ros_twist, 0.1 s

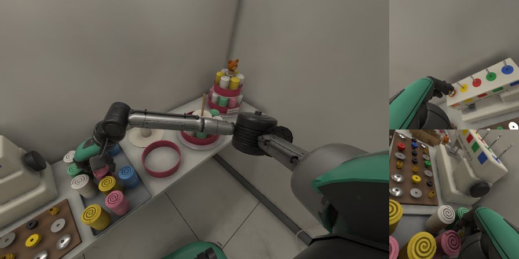R 451 119 84, 0 0 -100, 32 95 0, 28, tips 15 17 124, 15 76 125, 6 44 74, -9 40 66, -21 39 60. L 352 418 340, 1 0 -100, -86 -51 -1, 96, tips 15 12 123, 21 -106 124, 4 -106 125, -13 -107 122, -28 -104 102. Base. Head -24 39. Camera 134 -35 513, 62 -32 -72, -40 -91 5

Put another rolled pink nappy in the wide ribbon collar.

right_twist: {linear: {x: 0.000, y: 0.000, z: 0.000}, angular: {x: 0.00, y: 0.00, z: 0.00}}
right_gripper: {position: 0.023}
right_thumb: {thumb_x: 0.001, thumb_y: 0.022, thumb_z: 0.000}
right_index: {index_x: 0.000, index_y: 0.020, index_z: 0.000}
right_middle: {middle_x: 0.000, middle_y: 0.000, middle_z: 0.000}
right_ring: {ring_x: 0.000, ring_y: 0.000, ring_z: 0.000}
right_little: {little_x: 0.000, little_y: 0.000, little_z: 0.000}
left_twist: {linear: {x: 0.000, y: 0.000, z: 0.000}, angular: {x: 0.00, y: 0.00, z: 0.00}}
left_gripper: {position: 0.096}
left_thumb: {thumb_x: 0.000, thumb_y: 0.000, thumb_z: 0.000}
left_index: {index_x: 0.000, index_y: 0.000, index_z: 0.000}
left_middle: {middle_x: 0.000, middle_y: 0.000, middle_z: 0.000}
left_ring: {ring_x: 0.000, ring_y: 0.000, ring_z: 0.000}
left_little: {little_x: 0.000, little_y: 0.000, little_z: 0.000}
cmd_vel: {linear: {x: 0.000, y: 0.000}, angular: {z: 0.00}}
head: {pan: 0.00, tilt: 0.00}
